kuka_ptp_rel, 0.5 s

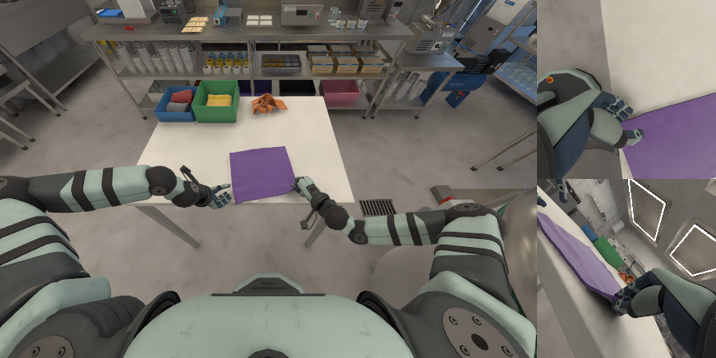R joints 71 52 53 122 -49 34 -123, 482 -101 829, 55 30 -78, 69 37 63, 0, tips 15 30 106, 21 41 105, 3 42 106, -10 38 102. L joints 98 56 65 129 48 23 111, 456 154 841, 69 -59 -42, 27 -33 91, 30, tips 13 -18 104, 18 -61 106, 3 -61 105, -10 -61 102. Torso joints 688. Base. Head 0 56. Camera 125 0 1409, 56 0 -83, 0 -100 0

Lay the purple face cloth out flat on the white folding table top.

L: PTP_REL {A1 1.57, A2 4.43, A3 -1.44, A4 2.62, A5 0.85, A6 2.00, A7 -5.08}
